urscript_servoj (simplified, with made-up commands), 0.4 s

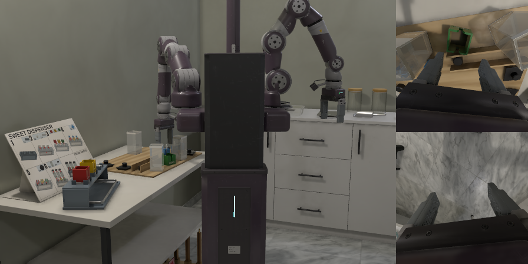R joints 91 -7 29 130 0 28 -25, 55 -417 298, 0 0 -100, 92 40 0, 94. L joints 20 50 11 106 -4 12 30, 411 323 119, 0 2 -100, -73 69 1, 68. Torso joints 789. Base. Camera -1793 87 592, 98 3 -19, 3 -100 -1
right: servoj([1.5962, -0.1261, 0.5079, 2.2709, -0.0032, 0.4906, -0.4329])
right: rq_move(0)
left: servoj([0.3564, 0.8768, 0.1979, 1.8419, -0.0701, 0.2158, 0.5273])
left: rq_move(70)
set_torso([0.789])
set_base([0.000, 0.000, 0.0000])

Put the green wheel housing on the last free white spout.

right: servoj([1.5960, -0.1256, 0.5080, 2.2707, -0.0040, 0.4904, -0.4319])
left: servoj([0.3182, 0.9421, 0.2247, 1.8088, -0.0313, 0.1579, 0.5135])
